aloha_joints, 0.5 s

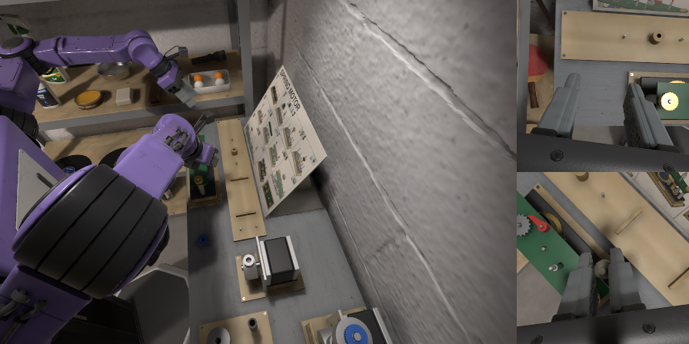R joints 132 8 54 109 89 43 45, 474 67 165, 37 28 -88, 61 -80 0, 17. L joints 128 84 55 115 73 72 -15, 523 345 188, 45 -22 -86, -44 -90 0, 45. Torso joints 781. Base. Camera 374 -417 721, 29 54 -79, 87 -49 -2
[2.240, 1.459, 0.962, 2.003, 1.269, 1.257, -0.270, 0.48, 2.307, 0.147, 0.943, 1.895, 1.554, 0.756, 0.793, 0.18, 0.781, 0.000, 0.000, 0.000]

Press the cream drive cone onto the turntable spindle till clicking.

[2.240, 1.457, 0.962, 2.004, 1.269, 1.257, -0.268, 0.48, 2.285, 0.001, 1.006, 1.837, 1.564, 0.748, 0.830, 0.10, 0.781, 0.000, 0.000, 0.000]
